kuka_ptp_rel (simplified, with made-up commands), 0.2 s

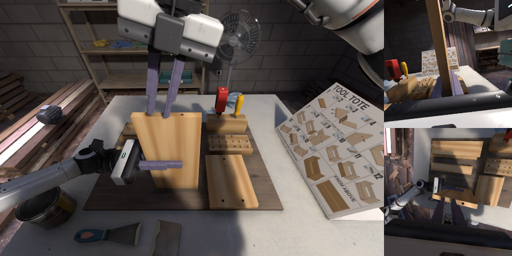R joints 108 9 -69 86 -72 98 84, 393 65 359, 2 27 -96, 0 -96 -27, 21. L joints 40 56 -65 103 161 -47 -106, 396 38 174, -1 -100 0, -100 1 0, 15. Torso joints 315. Base. Head 0 43. Camera 149 -1 530, 73 0 -68, 0 -100 0

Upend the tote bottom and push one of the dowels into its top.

R: PTP_REL {A1 0.29, A2 -0.09, A3 0.15, A4 -0.28, A5 0.22, A6 0.22, A7 -0.04}
R: GRIP(22.1)
L: PTP_REL {A1 0.02, A2 0.02, A3 0.00, A4 0.05, A5 -0.01, A6 0.03, A7 0.03}
L: GRIP(0.0)
